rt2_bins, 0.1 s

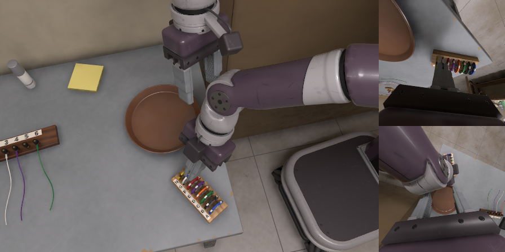R 557 -170 232, 7 31 -95, 91 37 19, 52. L 606 -82 53, 40 21 -89, -41 91 3, 2. Camera 651 114 727, -10 -40 -91, -95 32 -4

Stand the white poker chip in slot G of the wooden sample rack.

0 128 128 128 128 128 128 113 128 128 128 128 128 128 255
